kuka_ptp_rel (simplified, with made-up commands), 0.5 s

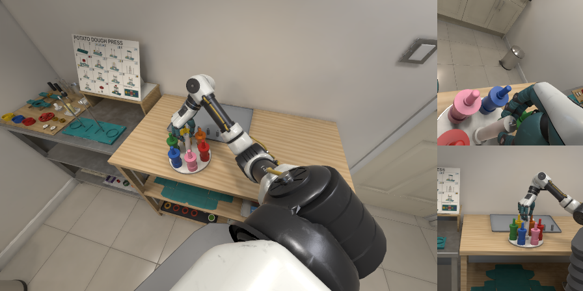R joints 31 30 97 69 -108 -53, 482 -287 140, 0 1 -100, 26 97 0, 18, tips 15 27 124, 24 61 125, 6 60 125, -10 41 64, -21 39 58. Torso joints 400. Base. Head -44 50. Camera 53 -58 648, 45 -45 -77, -70 -72 1

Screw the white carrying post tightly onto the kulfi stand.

PTP_REL {A1 -12.32, A2 -5.16, A3 18.06, A4 -32.42, A5 12.66, A6 45.00}
GRIP(3.5)
SET_thumb({thumb_x 0.1, thumb_y -1.5, thumb_z 0.9})
SET_index({index_x -0.1, index_y 0.0, index_z 0.1})
SET_middle({middle_x 0.1, middle_y 0.1, middle_z 0.1})
SET_ring({ring_x 0.1, ring_y -0.1, ring_z -4.2})
SET_little({little_x -0.2, little_y 0.0, little_z -3.0})
